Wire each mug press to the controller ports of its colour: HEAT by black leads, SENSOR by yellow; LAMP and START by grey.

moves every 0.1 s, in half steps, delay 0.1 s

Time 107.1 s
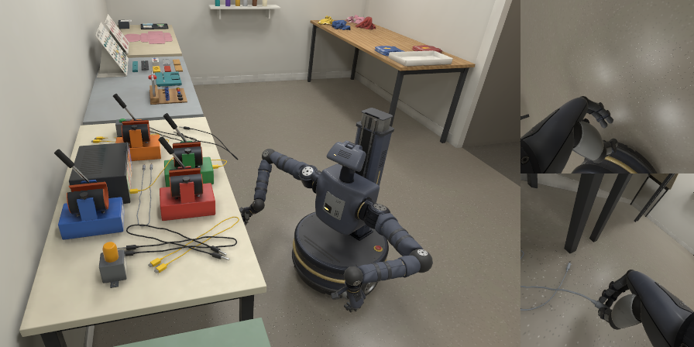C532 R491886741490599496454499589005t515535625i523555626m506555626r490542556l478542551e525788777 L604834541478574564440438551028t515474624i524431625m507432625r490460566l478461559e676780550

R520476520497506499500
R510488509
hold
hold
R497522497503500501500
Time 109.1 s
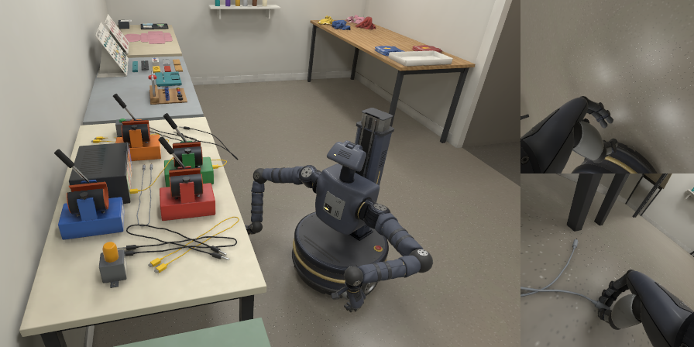C532 R488924740487599503458492590008t515533625i524556626m506556626r490542556l478542551e512811755 L604834541478574564440438551028t515474624i524431625m507432625r490460566l478461559e676780550

R502508499t500497500i500504500m500504500
Rt501505499i500497499m500497499r500499510l501497509
R501510502t502513497i499492498m500493497r500499508l501497507
R501510502t502519494i498488496m500489495r500500504l501499503
Rt503522492m500489495r500500497l501501498
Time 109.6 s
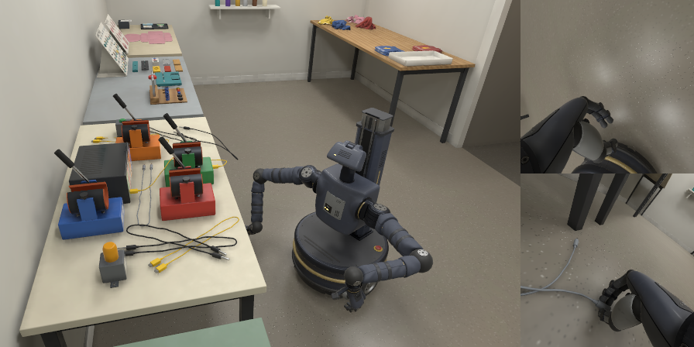C532 R488924740487599502457493590008t514533624i523556625m506556625r490540563l479539557e512811754 L604834541478574564440438551028t515474624i524431625m507432625r490460566l478461559e676780550

Rm499491496r500500497
Rr500500497l500500498
Rr500501497l500500498
Rt503521493l500500498
hold
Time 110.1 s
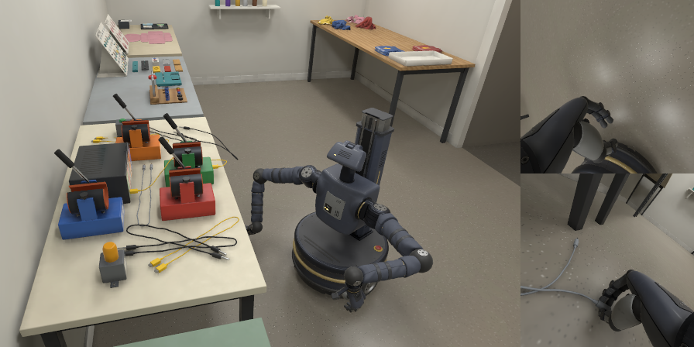C532 R488924740487599502457493590007t514534624i523556625m506556625r490541558l479540553e512811755 L604834541478574564440438551028t515474624i524431625m507432625r490460566l478461559e676780550

Rr500501498l500501498
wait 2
R501486502500506500500r500501499l500501499
R501462502499514498500
R501430502497522499500
R509414505497526499500
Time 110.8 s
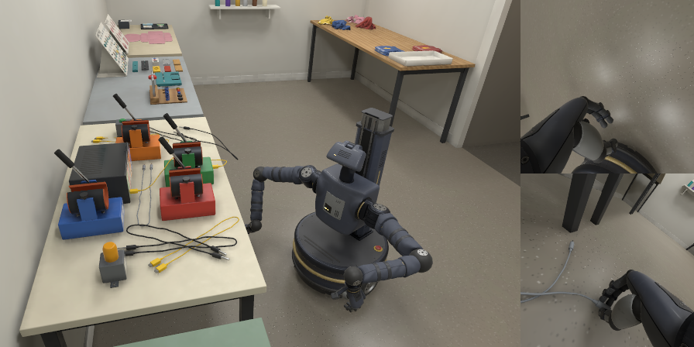C532 R488919740488599502464494593006t514534624i523556625m506556625r490543556l478542551e513808757 L604834541478574564440438551028t515474624i524431625m507432625r490460566l478461559e676780550

R515410509497528499500
R517410510497528499500
R521410513496528500500
R523412512496528500500
R521412513497528499500
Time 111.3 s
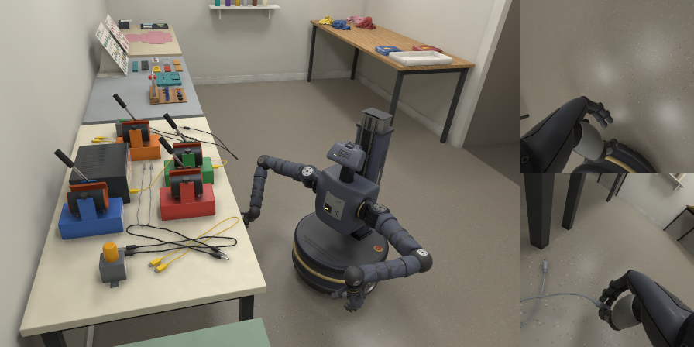C532 R493895743489599502489497599006t514535624i523556625m506556625r490543556l478542551e518795769 L604834541478574564440438551028t515474624i524431625m507432625r490460566l478461559e676780550

R520416511497526499500
R517434510497520499500
R512456508497514499500
R504478505500508500500
hold
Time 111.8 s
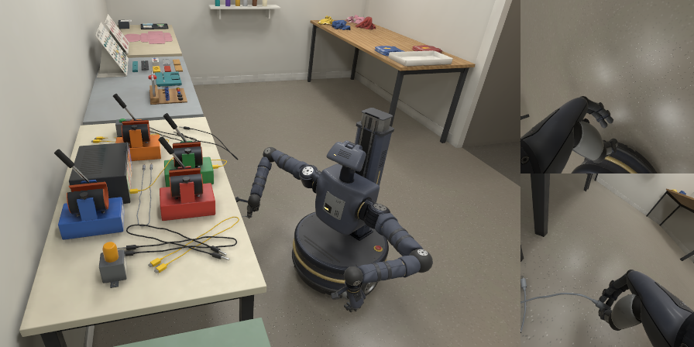C532 R497877745490599501508500600006t514535624i523556625m506556625r490543556l478542551e527786778 L604834541478574564440438551028t515474624i524431625m507432625r490460566l478461559e676780550

R500500500500500500500
Rt503521492
hold
R500498500 L500496500
R500492500e501494502 L500492500e500492500
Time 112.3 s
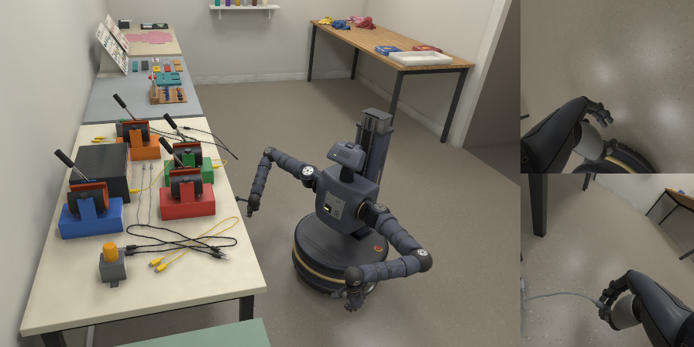C532 R497877745490599501508500600006t514535624i523556625m506556625r490543556l478542551e527786778 L604834541478574564440438551028t515474624i524431625m507432625r490460566l478461559e676780550

R500484500e500486500 L500484500e500484500
R500478500e500478500 L500478500e500478500
R500472500e500472500 L500472500e500472500
R500466500e500468500 L500466500e500466500
R500460500e503464501 L500460500e500464500
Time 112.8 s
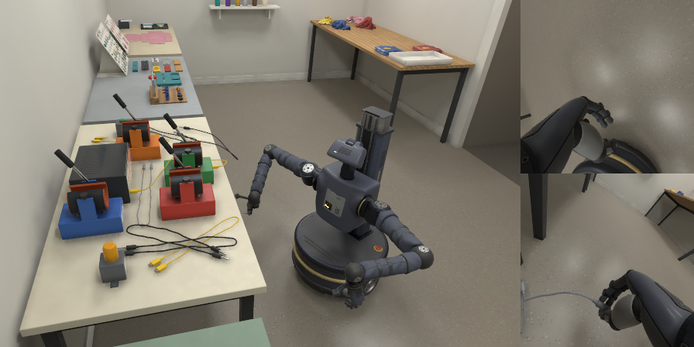C532 R497871745490599501508499600006t514535624i523556625m506556625r490543556l478542551e527782779 L604828541478574564440438551028t515474624i524431625m507432625r490460566l478461559e676776550

R500454500e503462503 L500456500e500464500
R500458500e503462501 L500460500e500464500
R499462498e500464500 L500462500e500462500
R499464498e500466500 L500464500e500464500
R500466500e500466500 L500464500e500466500
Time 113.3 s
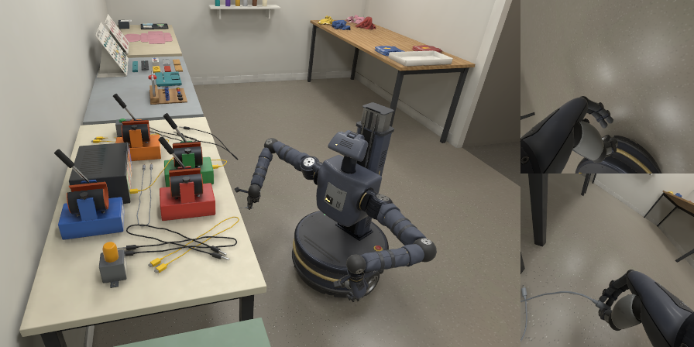C532 R497859745490599501508500600006t514535624i523556625m506556625r490543556l478542551e528770779 L604816541478574564440438551028t515474624i524431625m507432625r490460566l478461559e676764550

R501468502e499466498 L500468500e500466500
R500466500e500464500 L500464500e500464500
R500464500e500464500 L500464500e500464500
R500464500e500464500 L500464500e500464500
R500464500e500464500 L500466500e500464500
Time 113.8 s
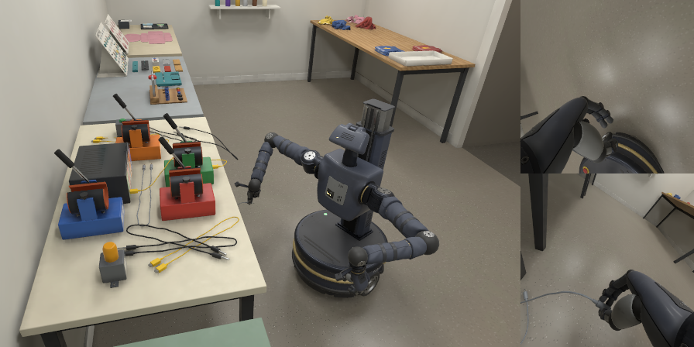C532 R497850745490599501508500600006t514535624i523556625m506556625r490543556l478542551e528762779 L604807541478574564440438551028t515474624i524431625m507432625r490460566l478461559e676756550

R500464500e500464500 L500464500e500464500
R500464500e500464500 L500462500e500464500
R500466500e499464498 L500466500e500466500
R500466500e499464498 L500466500e500464500
R500462500e500464500 L500464500e500462500
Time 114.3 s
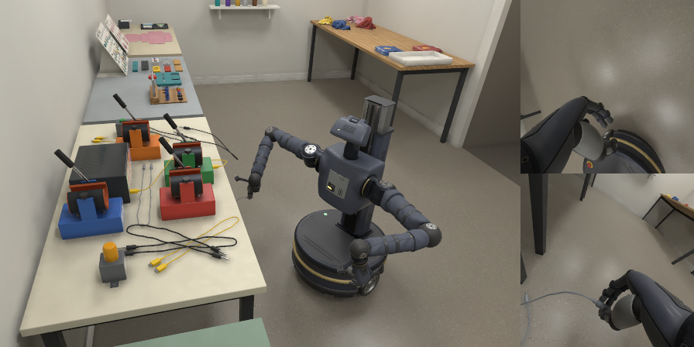C532 R497840745490599501508499600006t514535624i523556625m506556625r490543556l478542551e528750779 L604797541478574564440438551028t515474624i524431625m507432625r490460566l478461559e676745550

R500460500e501464502 L500460500e500462500
R502464499e500464500 L500464500e500466500
R500464500e500464500 L500464500e500466500
R500466500e500464500 L500466500e500464500
R500464500e500464500 L501464502e500464500
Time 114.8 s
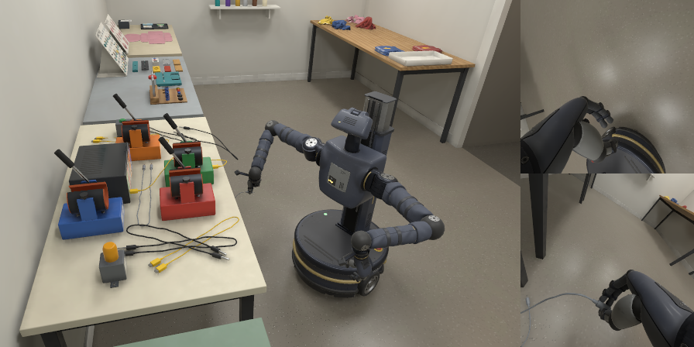C532 R497831745490599501508500600006t514535624i523556625m506556625r490543556l478542551e528742779 L604788541478574564440438551028t515474624i524431625m507432625r490460566l478461559e676737550

R500464500e500464500 L500464500e500464500
R500462500t502522492e500464500 L500464500e500464500
R500466500e500464500 L500464500e500464500
R500464500e500464500 L500464500e500464500
R500466500e500464500 L500466500e500464500
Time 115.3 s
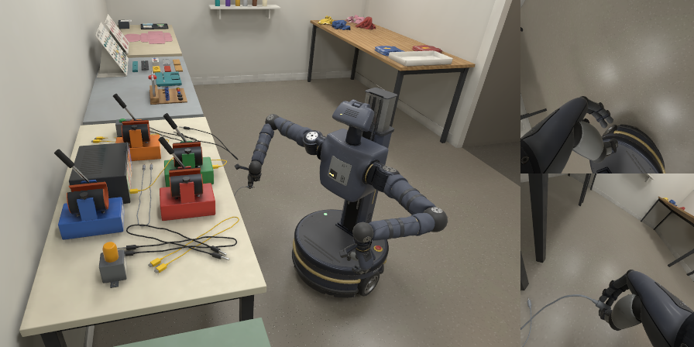C532 R497821745490599501508500600006t514535624i523556625m506557625r490543556l478542551e528733779 L604778541478574564440438551028t515474624i524431625m507432625r490460566l478461559e676727550

R500464500e500464500 L500464500e500464500
R500462500e500464500 L500462500e500464500
R500464500e500464500 L500464500e500464500
R500464500e500464500 L500466500e500464500
R500464500e500464500 L500464500e500464500
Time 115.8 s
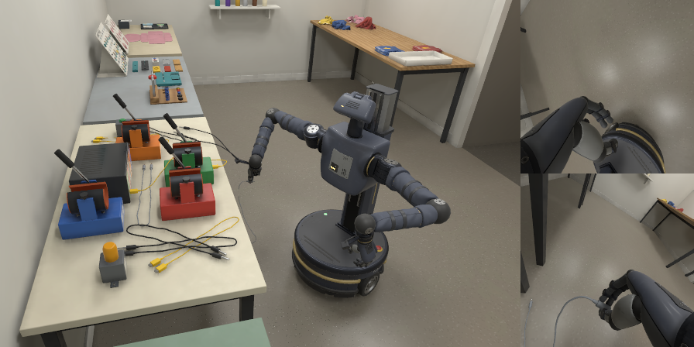C532 R497811745490599501508500600006t514535624i523556625m506557625r490543556l478542551e528723779 L604768541478574564440438551028t515474624i524431625m507432625r490460566l478461559e676717550

R500464500e500464500 L500462500e500464500
R500464500e500464500 L500464500e500464500
R500464500e500464500 L500464500e500464500
R500464500e500464500 L500466500e500464500
R500464500e500464500 L500464500e500464500
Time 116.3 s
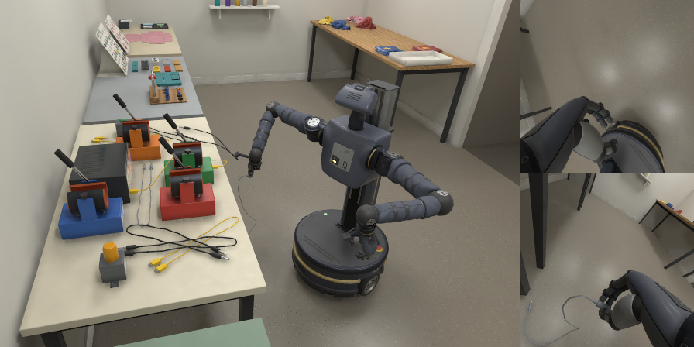C532 R497802745490599501508500600006t514535624i523556625m506557625r490543556l478542551e528713779 L604758541478574564440438551028t515474624i524431625m507432625r490460566l478461559e676707550

R500466500e500464500 L500464500e500464500
R500464500e500464500 L500464500e500464500
R500464500e500464500 L500464500e500464500
R500462500e501464502 L500462500e500464500
R500464500e500464500 L501464502e500466500
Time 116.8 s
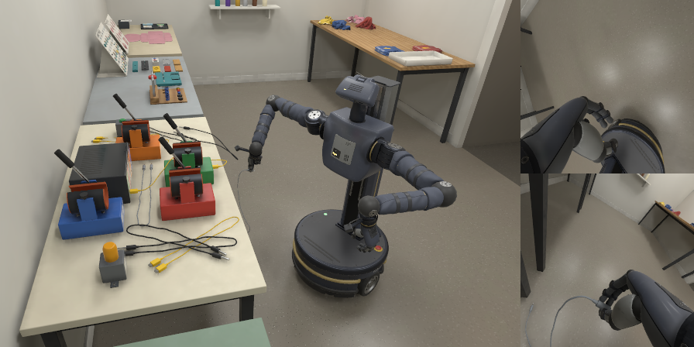C532 R497792745490599501508500600006t514535624i523556625m506557625r490543556l478542551e528704779 L604749541478574564440438551028t515474624i524431625m507432625r490460566l478461559e676698550

R500464500e500464500 L501464502e500464500
R500466500e500464500 L500466500e500464500
R500466500e500464500 L500466500e500464500
R500466500e500464500 L500466500e500464500
R500468500e499464498 L500468500e500466500
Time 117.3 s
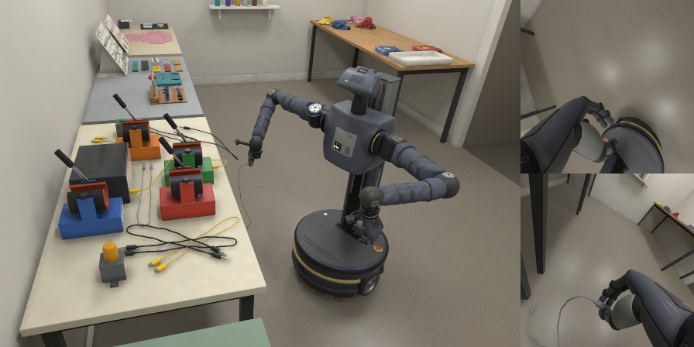C532 R497782745490599501508500600006t514535624i523556625m506557625r490543556l478542551e528694779 L604739542478574564440438551028t515474624i524431625m507432625r490460566l478461559e676688550

R500474500e496466495 L500474500e500466500
R502480499e497474497 L500482500e500474500
R500488500e500486500 L502488499e501486497
R501494502
hold
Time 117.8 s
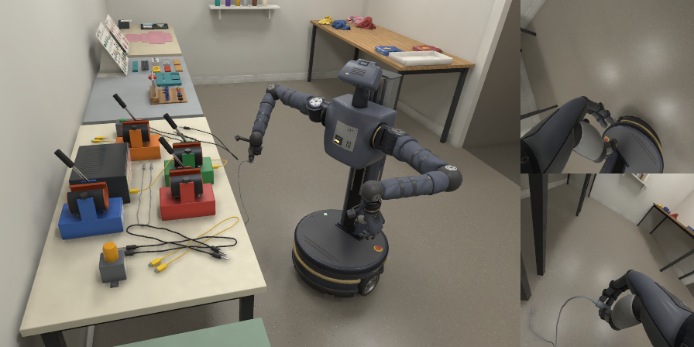C532 R497777745490599501508500600006t514535624i523556625m506557625r490543556l478542551e527687778 L604734542478574564440438551028t515474624i524431625m507432625r490460566l478461559e676681550

hold
hold
R500498500
R500494500e500494500 L500494500e500494500
R500486500i499491497m500492497e500486500 L500486500e500486500
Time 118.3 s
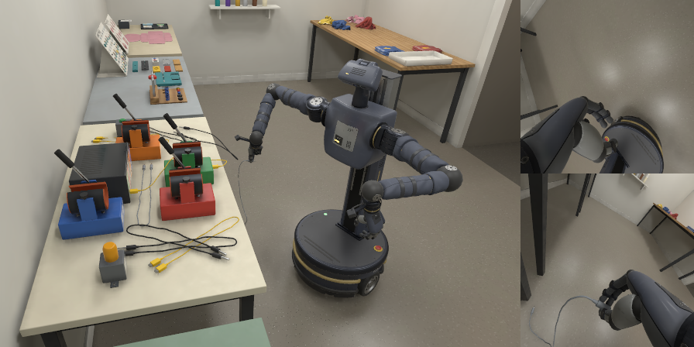C532 R497777745490599501508499600006t514535624i523556625m506557625r490543556l478542551e527686779 L604734541478574564440438551028t515474624i524431625m507432625r490460566l478461559e676681550

R500480500e500480500 L500480500e500480500
R500474500e499474498 L500474500e500474500
R500468500m500490495e499468498 L500468500e500468500
R500462500e499462498 L500462500e500462500
R500458500e500458500 L500458500e500458500
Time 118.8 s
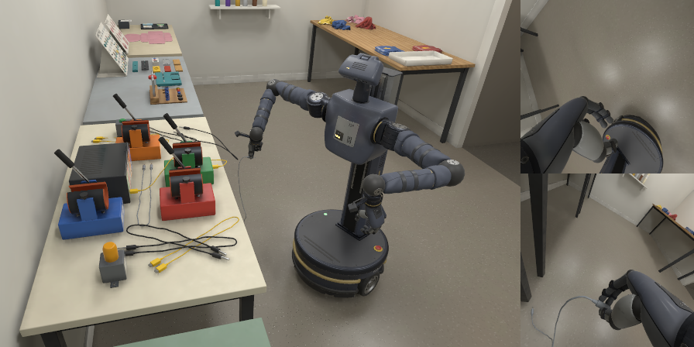C532 R497770745490599501508499600006t514536624i524557626m507558626r490543556l478542551e527680779 L604727541478574564440438551028t515474624i524431625m507432625r490460566l478461559e676675550

R500452500e503456501 L500452500e500454500
R500446500e504454505 L500446500e500454500
R500448500e503454503 L500448500e500456500
R500454500e500456500 L500454500e500456500
R500454500e500456500 L500456500e500456500
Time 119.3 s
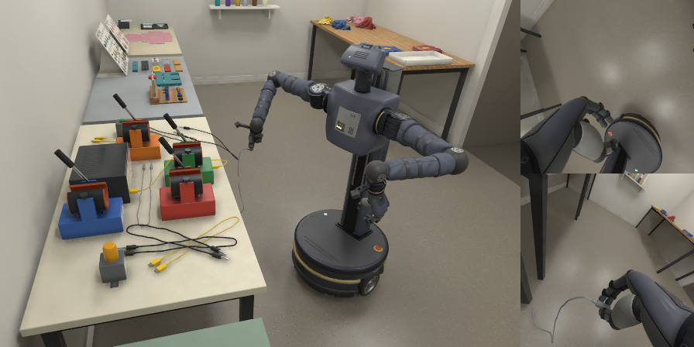C532 R497757745490599501508500600006t514536624i524556626m507558626r490543556l478542551e528669779 L604714541478574564440438551028t515474624i524431625m507432625r490460566l478461559e676663550

R500456500e500456500 L500456500e500456500
R502458499t503521492e500456500 L500458500e500456500
R502458499e499458498 L500458500e500456500
R500456500e500456500 L500456500e500456500
R500454500e500456500 L500454500e500456500
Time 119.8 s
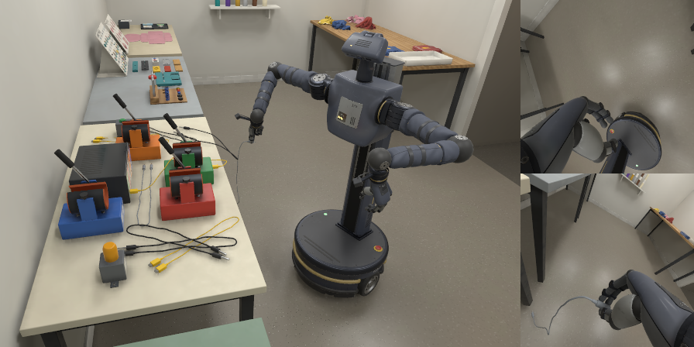C532 R497745745490599501508499600006t514536624i524556626m507558626r490543556l478542551e528657779 L604702541478574564440438551028t515474624i524431625m507432625r490460566l478461559e676651550

R500456500e500456500 L500458500e500458500
R500456500e500456500 L500456500e500458500
R500454500e500456500 L500454500e500456500
R500456500t504521492m498489495e500456500 L500456500e500454500
R500456500e500456500 L501456502e500456500
